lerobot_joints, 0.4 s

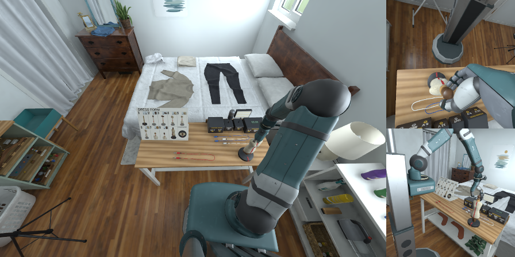R joints 21 37 109 34 -165, 511 -203 302, 48 -36 -80, -64 48 -60, 36, tips 15 21 124, 22 72 125, 4 72 125. Torso joints 817. Base. Head 7 55. Camera 12 181 1019, 58 7 -81, 12 -99 0
{"j1.pos": 21.5, "j2.pos": 37.2, "j3.pos": 108.6, "j4.pos": 34.2, "j5.pos": -164.5, "grip.pos": 37, "thumb_x.pos": 14.7, "thumb_y.pos": 21.2, "thumb_z.pos": 124.3, "index_x.pos": 21.6, "index_y.pos": 71.9, "index_z.pos": 125.0, "middle_x.pos": 4.2, "middle_y.pos": 72.4, "middle_z.pos": 125.4, "t1.pos": 817.4, "forward.pos": 0.0, "left.pos": 0.0, "turn_left.pos": 0.0, "pan.pos": 7.0, "tilt.pos": 54.5}

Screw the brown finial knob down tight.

{"j1.pos": 21.5, "j2.pos": 37.3, "j3.pos": 108.4, "j4.pos": 34.5, "j5.pos": -164.8, "grip.pos": 30, "thumb_x.pos": 14.7, "thumb_y.pos": 26.2, "thumb_z.pos": 124.3, "index_x.pos": 21.6, "index_y.pos": 67.9, "index_z.pos": 125.0, "middle_x.pos": 4.2, "middle_y.pos": 67.4, "middle_z.pos": 125.4, "t1.pos": 817.4, "forward.pos": -0.1, "left.pos": 0.0, "turn_left.pos": 0.0, "pan.pos": 6.9, "tilt.pos": 54.5}
